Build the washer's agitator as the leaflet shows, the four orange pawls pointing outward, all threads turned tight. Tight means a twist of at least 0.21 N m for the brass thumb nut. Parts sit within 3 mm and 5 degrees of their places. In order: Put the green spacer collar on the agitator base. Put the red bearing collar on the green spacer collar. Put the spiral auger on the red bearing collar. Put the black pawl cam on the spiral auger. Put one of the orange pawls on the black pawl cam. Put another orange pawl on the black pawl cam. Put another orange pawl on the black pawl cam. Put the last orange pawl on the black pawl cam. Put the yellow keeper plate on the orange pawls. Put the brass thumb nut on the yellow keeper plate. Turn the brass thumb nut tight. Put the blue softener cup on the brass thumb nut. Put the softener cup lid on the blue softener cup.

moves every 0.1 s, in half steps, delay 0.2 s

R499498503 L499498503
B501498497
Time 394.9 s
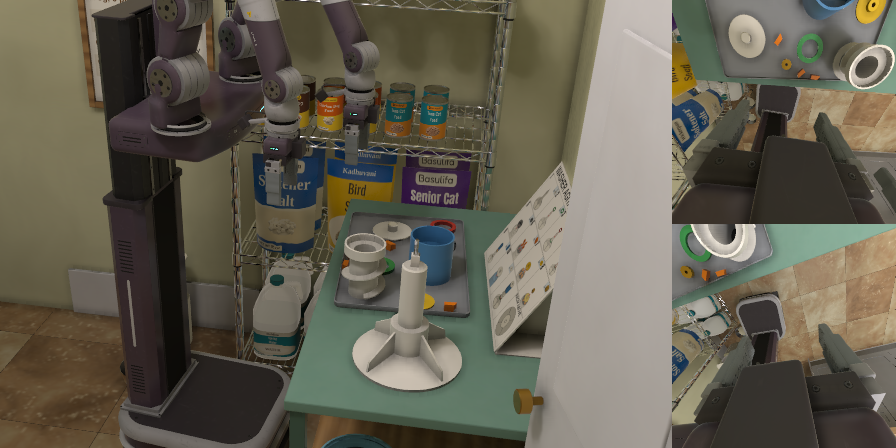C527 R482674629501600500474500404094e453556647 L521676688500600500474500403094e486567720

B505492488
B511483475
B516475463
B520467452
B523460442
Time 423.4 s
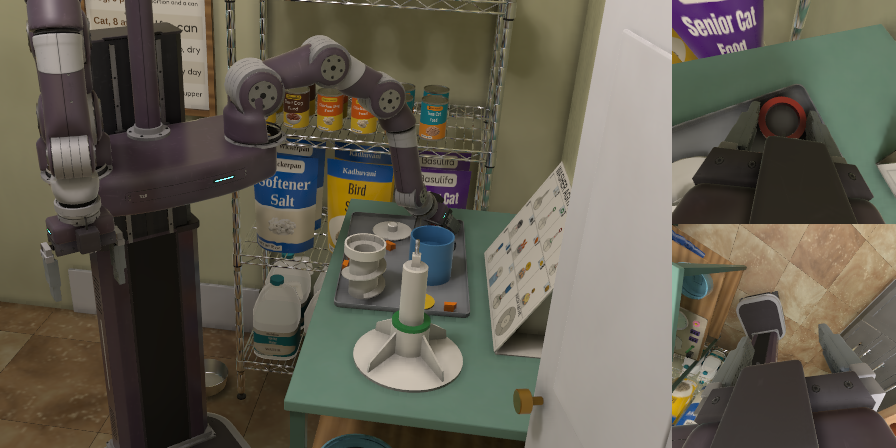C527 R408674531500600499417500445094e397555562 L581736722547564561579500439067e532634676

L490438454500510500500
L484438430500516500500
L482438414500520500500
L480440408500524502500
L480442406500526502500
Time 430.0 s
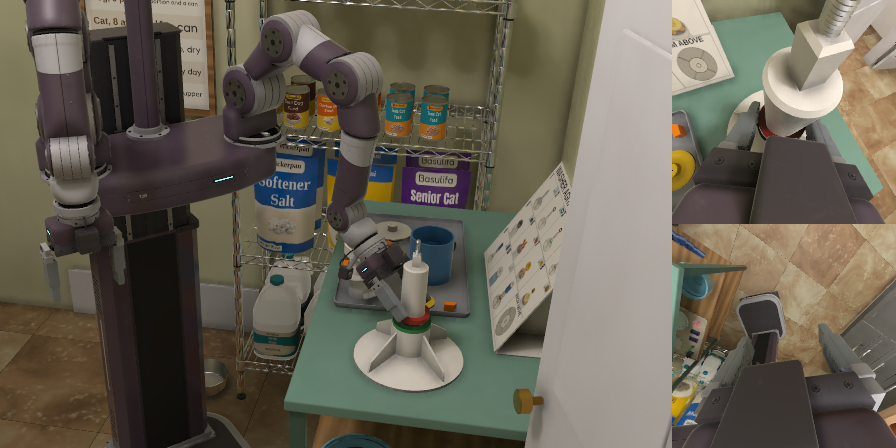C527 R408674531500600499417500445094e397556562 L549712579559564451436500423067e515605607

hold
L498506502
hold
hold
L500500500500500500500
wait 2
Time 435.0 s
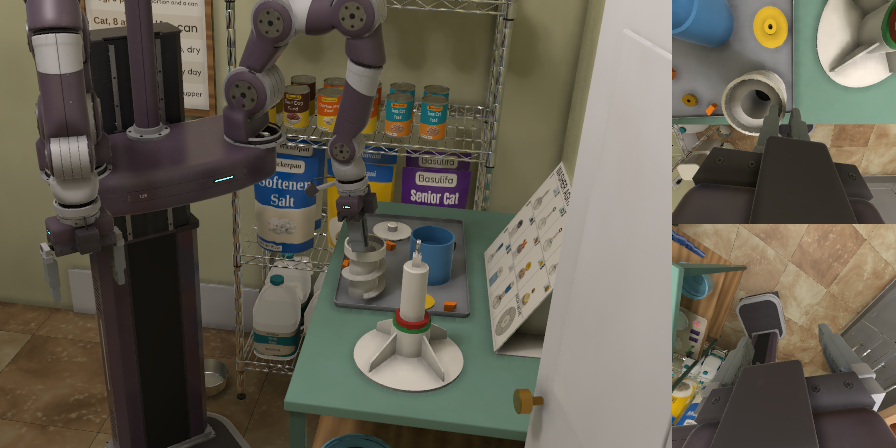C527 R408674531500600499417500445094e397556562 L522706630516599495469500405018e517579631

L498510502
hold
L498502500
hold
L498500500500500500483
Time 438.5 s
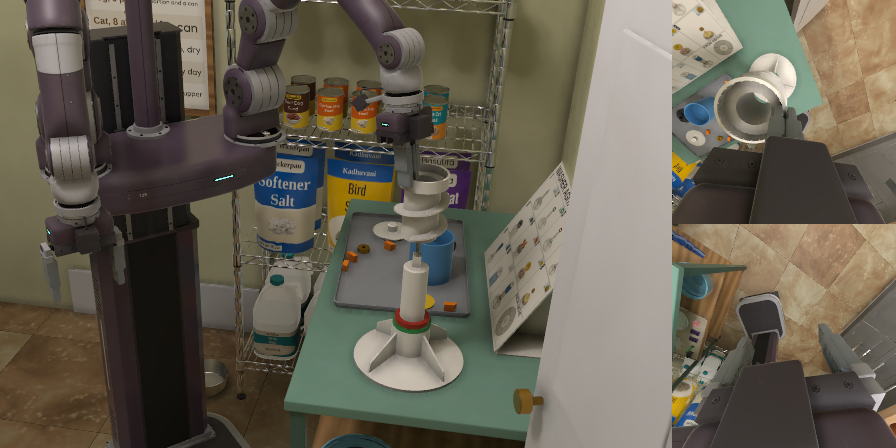C527 R408674531500600499417500445094e397556562 L540642572513598488429500430006e490552622

hold
hold
L500522504
L500546504
L500562504
L500560502
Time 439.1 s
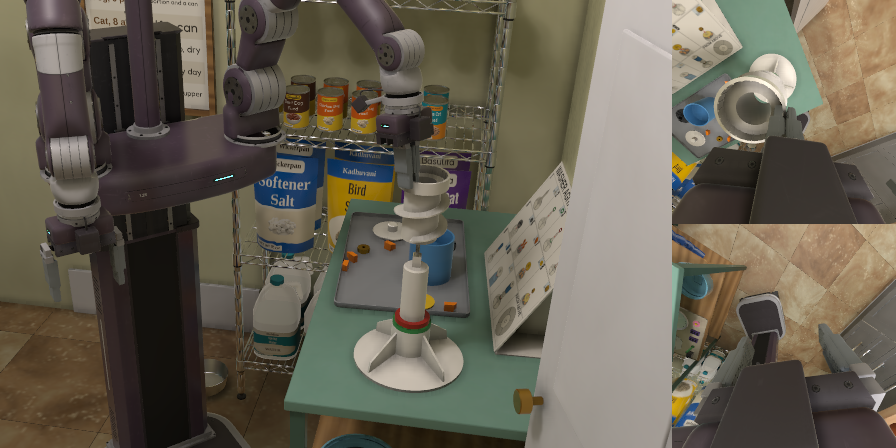C527 R408674531500600499417500445094e397556562 L540643572513598488429500430006e491553622

L498550502
L496536504
L498532504
L498538502
L500552502
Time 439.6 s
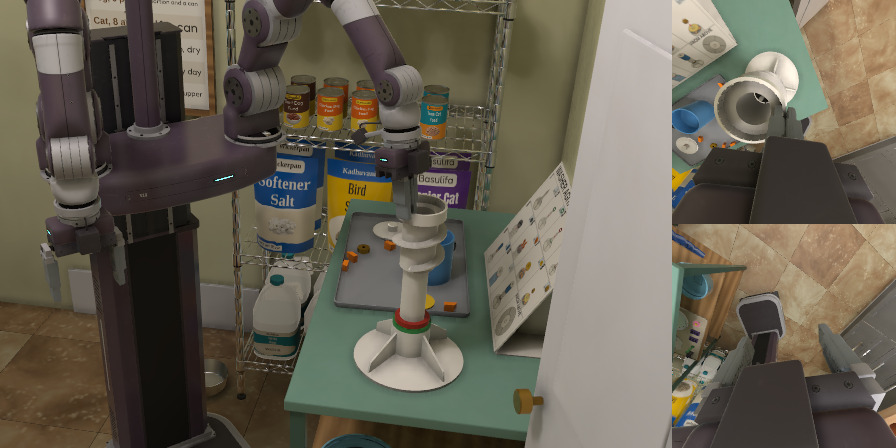C527 R408674530500600499417500445094e397556562 L540658572512598488429500430006e495557617

L500564500
L498572502
L498570502
L498560502
L500548502
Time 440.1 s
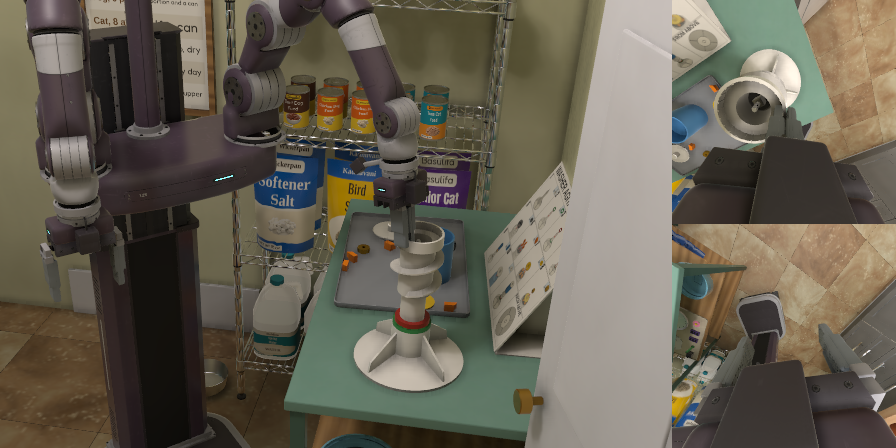C527 R408674531500600499417500445094e397556562 L540673572512598488429500430006e501564611

L498532502
L498518502
L498508502
L500504504
hold
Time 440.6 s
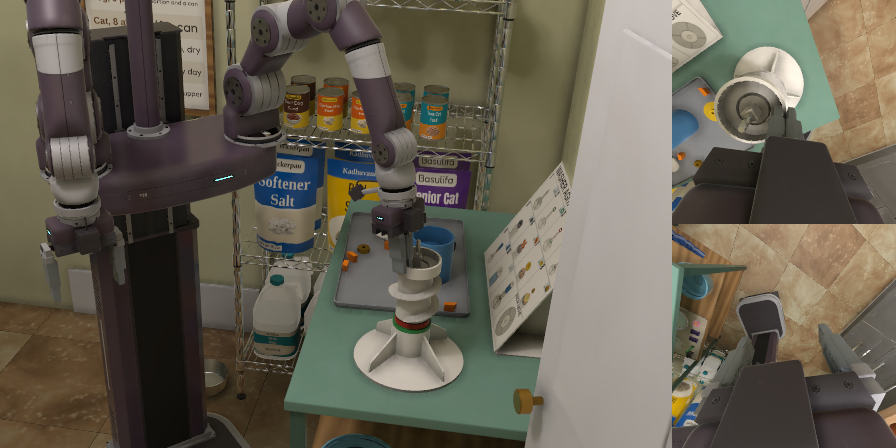C527 R408674531500600499417500445094e397556562 L540685572512598488429500430006e505571607

hold
hold
L498502502500500500512
hold
hold
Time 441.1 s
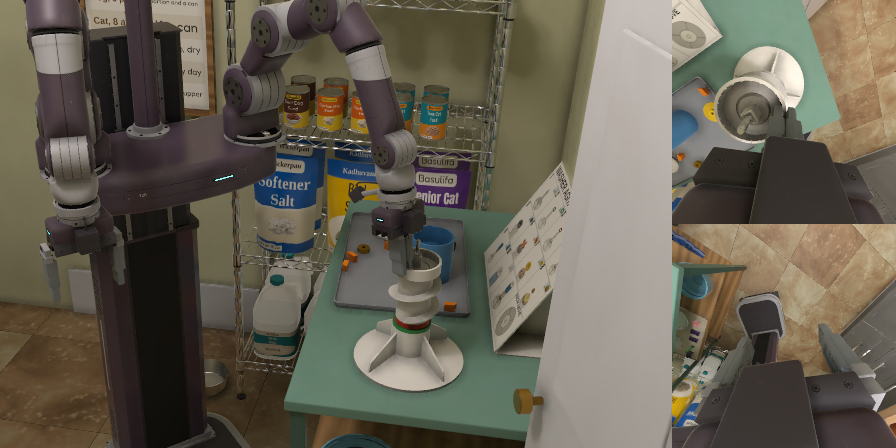C527 R408674531500600499417500445094e397556562 L540686572513598488429500430011e506572607

hold
L500482502
L500454502
L500426506
L502410514500496500500
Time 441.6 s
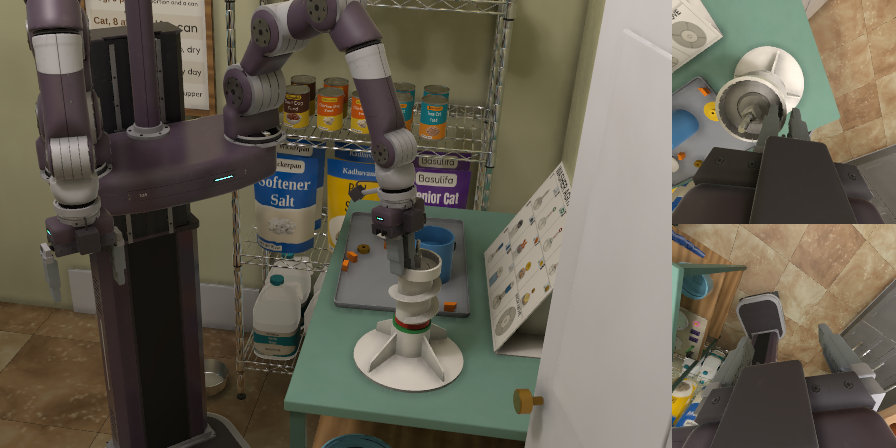C527 R408674530500600499417500445094e397556562 L541684572513598488429500430018e505571607

L510420540500490502500
L520448574502484502500
L530476600504478504516
L532490610504474504500
L532496614504472502500
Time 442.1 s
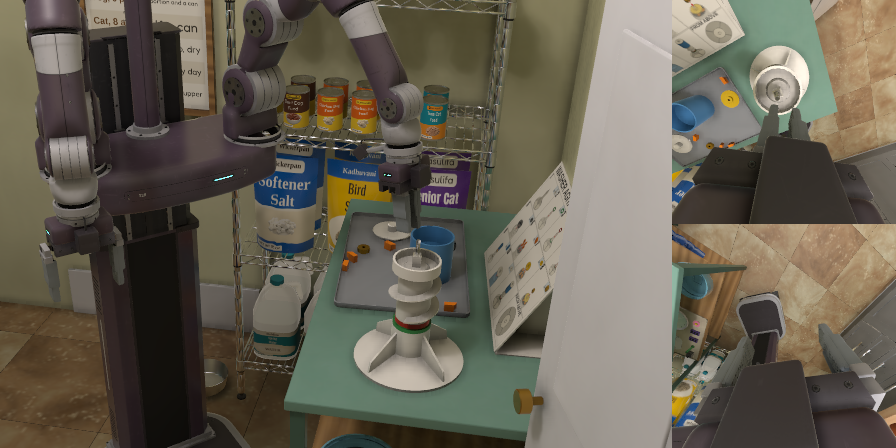C527 R408674531500600499417500445094e397556562 L543667583513599489435500424018e500560618

L530500614504472502500
L530502614504470504500
L530508612504470504500
L530516614504470502500
L530522612504470502500
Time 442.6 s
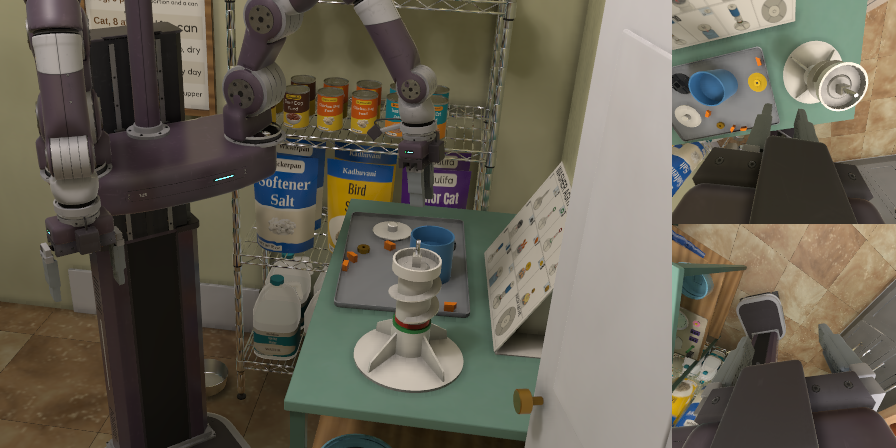C527 R408674531500600499417500445094e397556562 L552667611511599494456500410034e503557631

L528530610504470504500
L528538606504470504500
L528544604504472502500
L526550600502474502500
L524556598502476504500
